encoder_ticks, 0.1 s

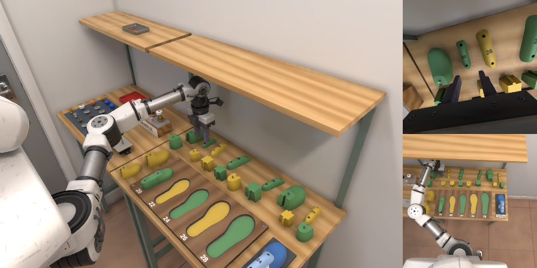R joints -56 99 86 71 -98 -97 -15, 819 216 64, -1 0 -100, 0 -100 0, 41. Torso joints 520. Base. Camera 228 -512 765, 51 63 -59, 75 -66 -6
1408,3180,3030,2850,934,945,1880,41,520,0,0,2048

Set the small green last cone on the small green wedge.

1477,3169,3047,2730,952,955,1929,41,520,0,0,2048
